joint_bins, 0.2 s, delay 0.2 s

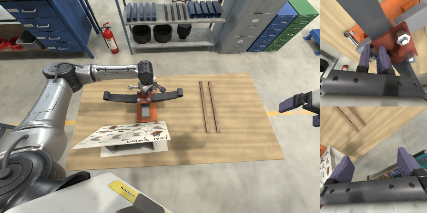R joints 116 54 -113 98 -76 86 -139, 530 -330 1237, 0 0 -100, 0 -100 0, 94. L joints 63 49 -81 104 70 -84 129, 491 249 989, -1 0 -100, -96 27 0, 18. Torso joints 471. Base. Camera 211 26 1595, 33 17 -93, 46 -89 0

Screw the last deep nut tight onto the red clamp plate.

128 128 128 128 128 128 128 255 131 129 123 128 130 132 47 0 128 128 128 128
